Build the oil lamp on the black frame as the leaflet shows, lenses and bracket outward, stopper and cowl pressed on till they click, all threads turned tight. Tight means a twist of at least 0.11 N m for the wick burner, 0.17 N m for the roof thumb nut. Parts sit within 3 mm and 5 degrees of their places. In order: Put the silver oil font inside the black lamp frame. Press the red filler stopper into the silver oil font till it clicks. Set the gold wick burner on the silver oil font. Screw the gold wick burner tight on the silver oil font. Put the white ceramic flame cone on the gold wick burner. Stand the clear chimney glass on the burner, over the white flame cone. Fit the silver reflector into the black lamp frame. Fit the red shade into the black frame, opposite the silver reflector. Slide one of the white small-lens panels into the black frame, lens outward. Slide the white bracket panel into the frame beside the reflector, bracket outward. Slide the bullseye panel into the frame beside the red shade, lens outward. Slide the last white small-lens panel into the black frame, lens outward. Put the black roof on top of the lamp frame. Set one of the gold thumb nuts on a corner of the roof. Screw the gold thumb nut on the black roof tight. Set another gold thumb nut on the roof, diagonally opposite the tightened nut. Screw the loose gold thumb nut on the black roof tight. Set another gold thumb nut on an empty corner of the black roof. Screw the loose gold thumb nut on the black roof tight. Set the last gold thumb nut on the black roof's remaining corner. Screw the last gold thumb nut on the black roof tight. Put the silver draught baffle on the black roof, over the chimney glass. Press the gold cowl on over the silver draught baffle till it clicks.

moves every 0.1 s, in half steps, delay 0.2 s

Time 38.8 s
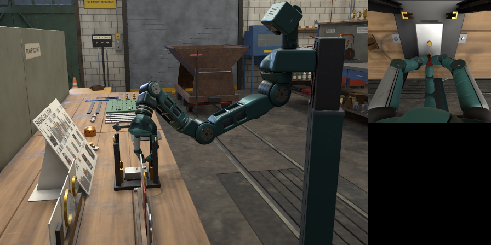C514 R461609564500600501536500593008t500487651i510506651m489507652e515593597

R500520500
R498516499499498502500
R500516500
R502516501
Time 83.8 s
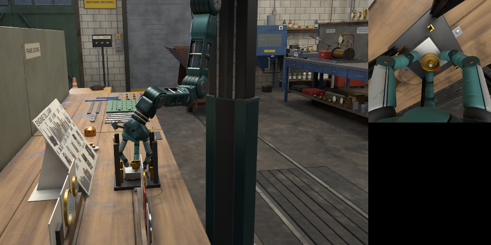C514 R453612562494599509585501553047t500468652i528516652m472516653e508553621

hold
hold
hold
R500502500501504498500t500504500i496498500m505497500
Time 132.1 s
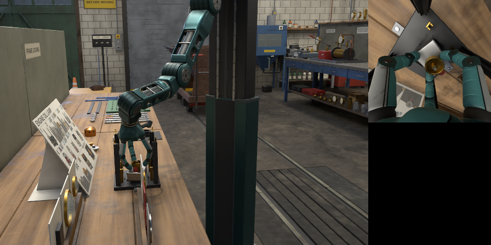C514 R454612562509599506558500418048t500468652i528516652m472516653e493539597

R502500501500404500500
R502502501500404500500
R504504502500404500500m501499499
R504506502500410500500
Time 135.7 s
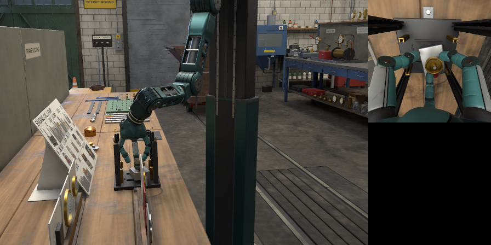C514 R454607562503599510594500467051t500468652i527515652m466520654e502548607

Rm506497499
hold
R500500500
hold
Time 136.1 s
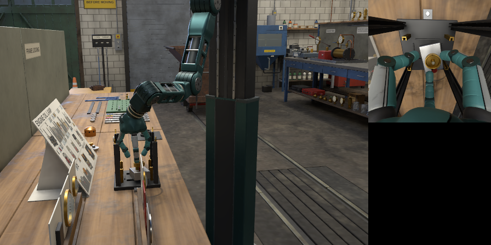C514 R454605562503599510594500467049t500468652i528516652m471517653e502547607

R502500501498508499500t500498500i502501500m499501499
R503502497495526496500
R504504495494540495500m499501500
R507504494492548494500
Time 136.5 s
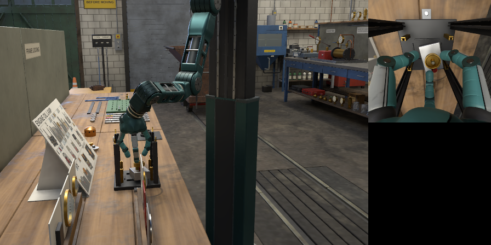C514 R454605561506600507589498455051t500466652i529517653m471517652e501547606

R508504492492548494500
R509504495492546494500
R505502498493534497500
R503500499496516498500
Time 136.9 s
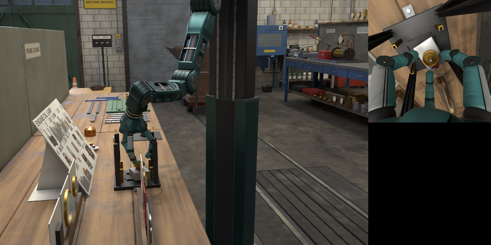C514 R456606560511599499570491429052t500466652i530517653m470517653e498545604

hold
hold
hold
hold
hold
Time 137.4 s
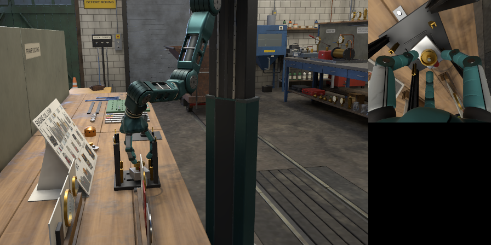C514 R457606560512599496565490425052t500466652i530517653m470517653e497545604

R498500499
hold
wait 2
R500510500
R500518500
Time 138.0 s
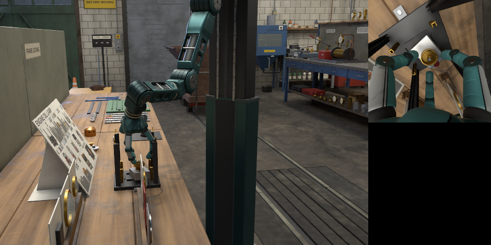C514 R456606560512599496565490425052t500466653i530517653m470517653e497545604

R500522500
R500520500
R502512501
hold
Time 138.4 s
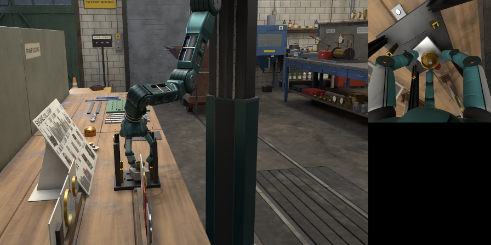C514 R456611560512599496565490425052t500466652i530517653m470517653e497545603

hold
R500500500
Rt500503500i497498500m503498500
Rt500508500i493496500m508496500
Rt500502499i497499499m503498499
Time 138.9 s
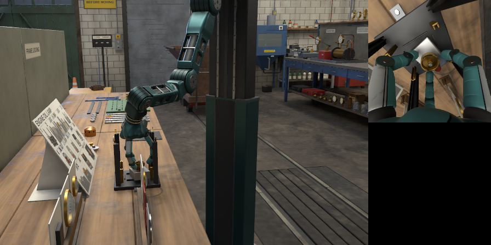C514 R456611560512599496565490425048t500468652i528516653m472516653e497545603

Rt500508497i489494496m511494496
Rt500504500i497498500m504498500
Rt500502501i502501501
Rt500501500i495497499m504498499
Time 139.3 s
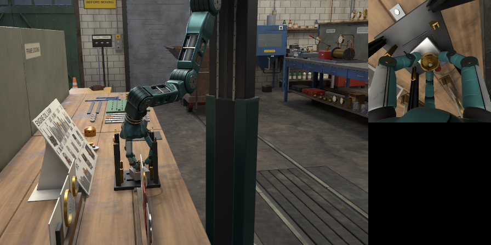C514 R456611560512599496565490425037t500474652i524514652m477513652e497545603

Rt500508496i484491493m514492493
Rt500511495i482490491m516491491
Ri484491492m515492492
Rm514492493
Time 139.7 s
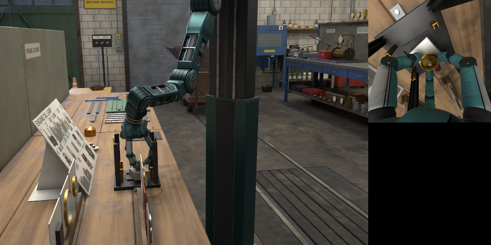C514 R456611560512599496565490425034t500474651i522513651m479512651e497545603

Rm514492493
Rt500511495i484491492m515492493
Ri483490492m516491492
R497494501t500512495
R495490502500498500500i482490491
R493490506502486501500m517491492
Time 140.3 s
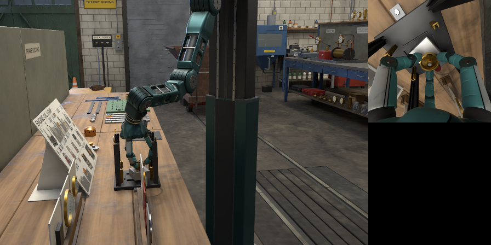C514 R456611560512599496565490425033t500474651i522513651m479512651e497545603

R492492508503470503500t500513494m517490491
R491492509503448503500i481489490m518490491
R494494508505430504500t500515493i479488488m520489489
R494498508506416507500i478487488m520489489
